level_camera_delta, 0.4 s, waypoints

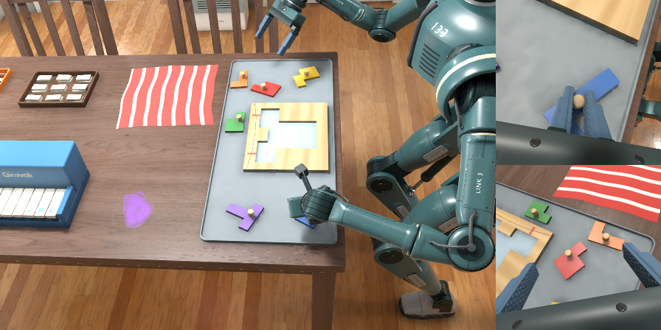R -9 927 1354, -58 72 -38, -54 1 84, 110. L 64 1044 812, -8 78 63, 99 0 12, 14. Base. Camera 1073, -6 74 67, 100 8 0

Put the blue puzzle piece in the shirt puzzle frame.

L500471523499467499486 B500500500
